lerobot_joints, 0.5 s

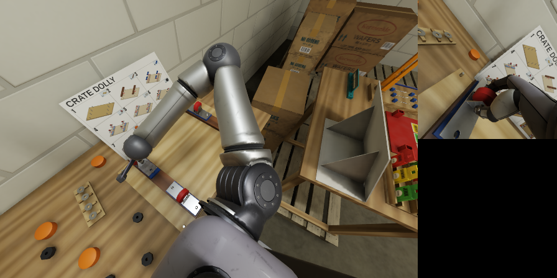R joints 123 45 47 131 -127 -59 98, 446 -86 93, 0 1 -100, 100 0 0, 23, tips 13 21 104, 20 57 105, 6 57 105, -8 36 47. Torso joints 735. Base. Head -54 57. Camera 91 -59 594, 31 -44 -84, -81 -58 0
{"j1.pos": 122.9, "j2.pos": 44.9, "j3.pos": 46.6, "j4.pos": 131.3, "j5.pos": -126.7, "j6.pos": -59.2, "j7.pos": 98.3, "grip.pos": 29, "thumb_x.pos": 13.1, "thumb_y.pos": 20.7, "thumb_z.pos": 104.4, "index_x.pos": 20.1, "index_y.pos": 56.5, "index_z.pos": 105.1, "middle_x.pos": 5.8, "middle_y.pos": 56.9, "middle_z.pos": 104.9, "ring_x.pos": -8.5, "ring_y.pos": 36.1, "ring_z.pos": 46.6, "t1.pos": 735.0, "forward.pos": 0.0, "left.pos": 0.0, "turn_left.pos": 0.0, "pan.pos": -54.3, "tilt.pos": 57.3}

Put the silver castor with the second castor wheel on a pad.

{"j1.pos": 120.9, "j2.pos": 44.3, "j3.pos": 45.8, "j4.pos": 130.9, "j5.pos": -129.6, "j6.pos": -58.9, "j7.pos": 100.1, "grip.pos": 11, "thumb_x.pos": 14.0, "thumb_y.pos": 33.1, "thumb_z.pos": 101.6, "index_x.pos": 19.3, "index_y.pos": 50.3, "index_z.pos": 103.6, "middle_x.pos": 5.4, "middle_y.pos": 51.7, "middle_z.pos": 103.1, "ring_x.pos": -8.4, "ring_y.pos": 35.6, "ring_z.pos": 46.9, "t1.pos": 735.1, "forward.pos": 0.1, "left.pos": 0.0, "turn_left.pos": 0.0, "pan.pos": -54.2, "tilt.pos": 57.2}
